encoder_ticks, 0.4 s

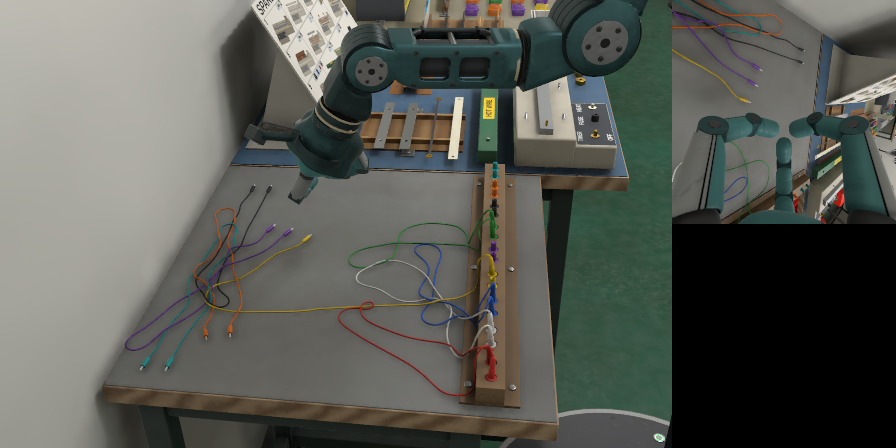R joints -12 8 87 -4 -65 114, 509 -14 113, 27 -60 -75, -44 -77 46, 14, tips 0 -15 137, 13 8 136, -13 7 136. Torso joints 833. Base. Camera 289 978 677, 16 -83 -54, -99 -16 -6
1912,2135,3034,1999,1304,3346,14,0,-15,137,13,8,136,-13,7,136,833,0,0,2048

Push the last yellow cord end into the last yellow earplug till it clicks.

1976,2198,2942,1999,1407,3825,14,0,-15,137,14,8,136,-13,7,136,833,0,0,2048
